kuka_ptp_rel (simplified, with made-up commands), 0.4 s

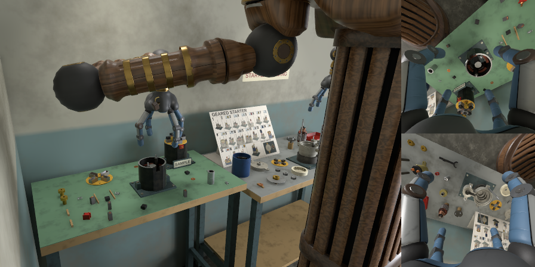R joints 107 67 -77 121 76 -112 -55, 390 -636 1060, 0 0 -100, 44 90 0, 195, tips 0 -110 179, 109 0 179, 0 109 179, -109 0 179. L joints 71 79 -92 131 80 -97 -25, 508 314 1028, 0 1 -100, -11 99 1, 151, tips 0 89 179, 82 0 179, 0 -82 179, -82 0 179. Torso joints 384. Base. Camera -393 791 1373, 77 -56 -31, -58 -81 3

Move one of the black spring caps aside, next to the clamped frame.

R: PTP_REL {A1 0.05, A2 -0.01, A3 0.00, A4 0.04, A5 0.01, A6 0.00, A7 -0.02}
L: PTP_REL {A1 -6.89, A2 -2.23, A3 -1.93, A4 -2.57, A5 -3.21, A6 0.54, A7 4.47}
L: GRIP(120.6)
L: SET_thumb({thumb_x 0.0, thumb_y -11.3, thumb_z 0.0})
L: SET_index({index_x -14.0, index_y 0.0, index_z 0.0})
L: SET_middle({middle_x 0.0, middle_y 13.9, middle_z -0.1})
L: SET_ring({ring_x 14.0, ring_y 0.0, ring_z 0.0})
